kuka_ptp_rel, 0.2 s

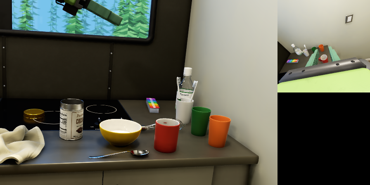R joints -81 124 -66 -82 -94, 385 637 410, 91 0 -41, 0 -100 0, 41. Torso joints 915. Camera 227 -241 416, 26 94 -23, 97 -25 8

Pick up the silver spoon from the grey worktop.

PTP_REL {A1 -0.06, A2 -0.3, A3 0.01, A4 -0.05, A5 0.03}
SET_torso({t1 -15.4})
